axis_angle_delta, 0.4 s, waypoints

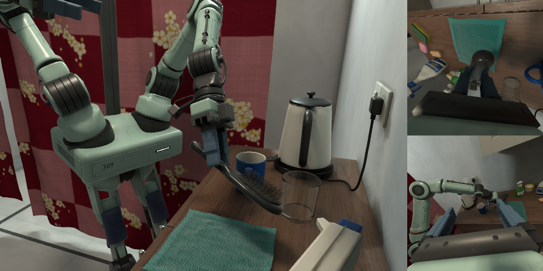R 196 -181 454, 69 66 -28, 65 -74 -17, 94. L 499 -68 152, 49 -28 -83, -16 90 -40, 27. Camera 889 -477 400, -69 65 -32, 68 73 0

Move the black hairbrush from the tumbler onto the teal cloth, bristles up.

right position: 0.0 0.0 0.0
left position: 0.3 -4.0 -7.8; rotation: 0.56 -0.49 -0.67 29.4; gripper: 0.0
